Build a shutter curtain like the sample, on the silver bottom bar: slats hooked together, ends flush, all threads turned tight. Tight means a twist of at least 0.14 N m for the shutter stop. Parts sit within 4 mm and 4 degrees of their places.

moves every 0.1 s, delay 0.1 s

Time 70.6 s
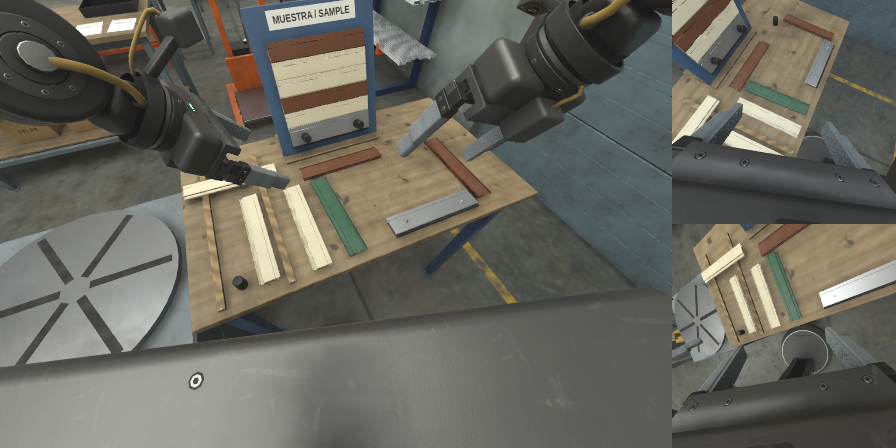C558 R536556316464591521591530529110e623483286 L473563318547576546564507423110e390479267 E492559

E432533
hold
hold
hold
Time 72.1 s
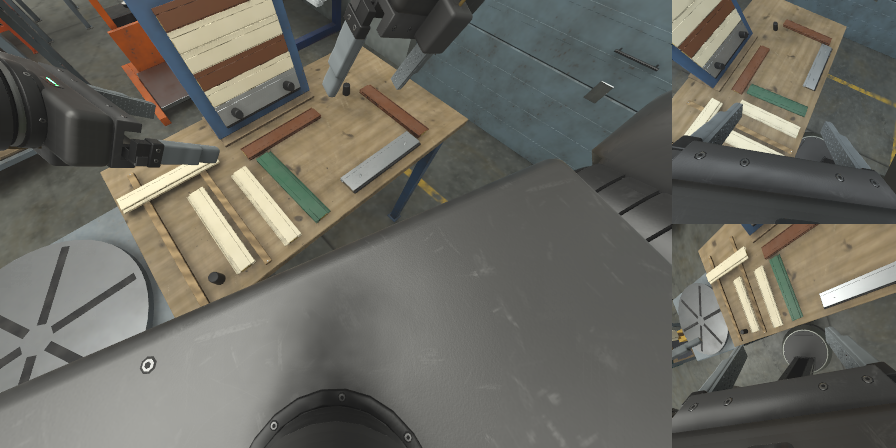C566 R513553323459591511580530553110e605481317 L452559309533576557582507443110e385477236 E476567

R500479500e500479501 L500479500e500478501
R500479500e500478500 L500478501e500478501
R500481500e499478501 L500481501e500478503
R500487500e498482503 L500488500e500483505
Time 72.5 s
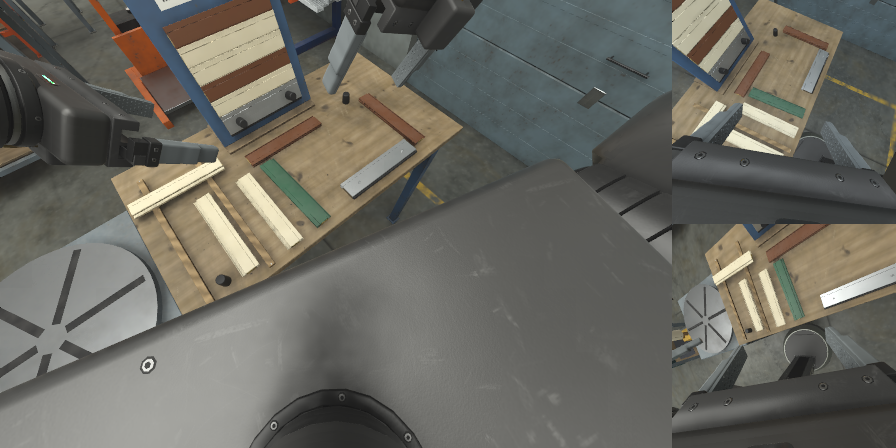C566 R513553323459591511580530553110e605481317 L452559309533576557582507443110e385477236 E476567

L500496499
hold
hold
hold
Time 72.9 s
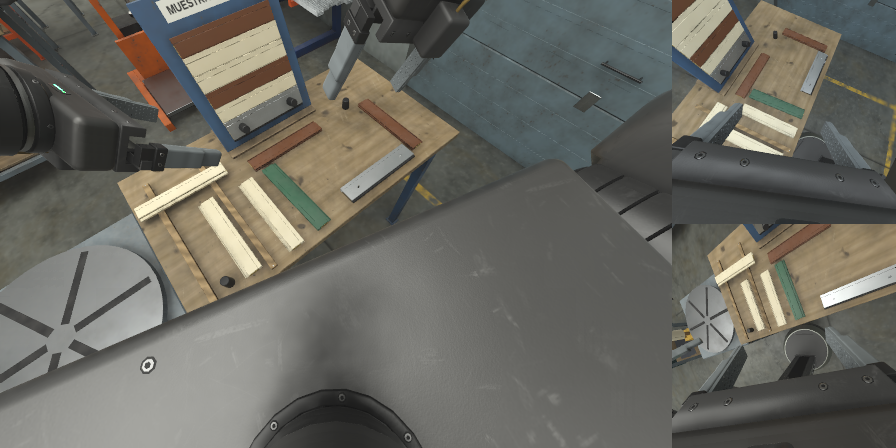C566 R513555324459591511580530553110e605481318 L452561309533576557582507443110e385477237 E476567

hold
B500500498
B500500492
B500500482
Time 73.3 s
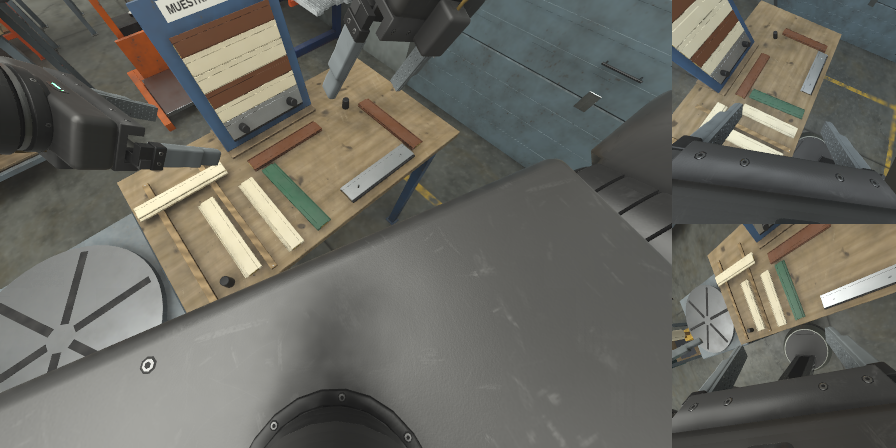C566 R513554324459591511580530553110e605481318 L452561309533576557582507443110e385477237 E476567

B500500471
R502500500e500495493 L502500501 B500500461
Re500494491 B500500452
B500500444
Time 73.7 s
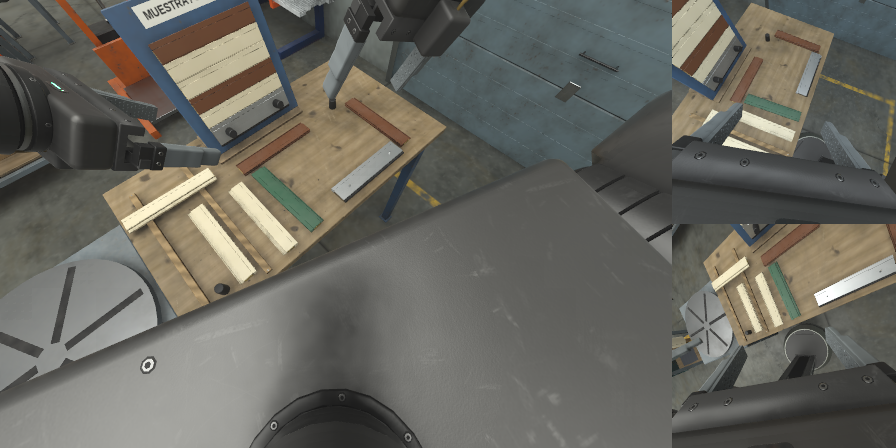C566 R513554324459591511580530553110e605480317 L452561309533576557582507443110e386477237 E476567

Re500497495 B500500436
B500500430
R501500500 B500500425
Re500497496 L501499500 B500500422
